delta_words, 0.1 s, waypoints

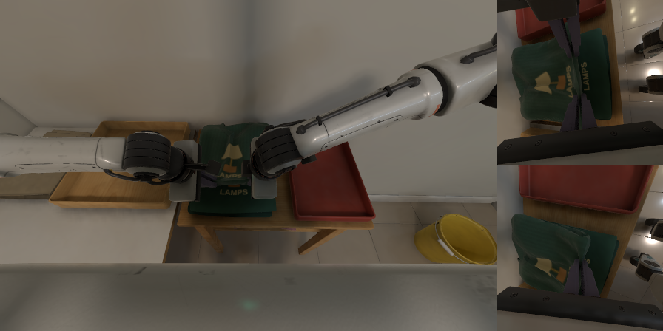R 10 468 262, -14 94 32, 2 33 -95, 6. L -109 468 257, 19 93 32, 3 32 -95, 7. Base. Head 0 56. Camera 1356, 0 83 56, 100 0 0

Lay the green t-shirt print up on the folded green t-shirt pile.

R down 5 near 5 tipaway 0 close 1 L down 5 near 6 tipaway 3 close 1 B500500500 E500499
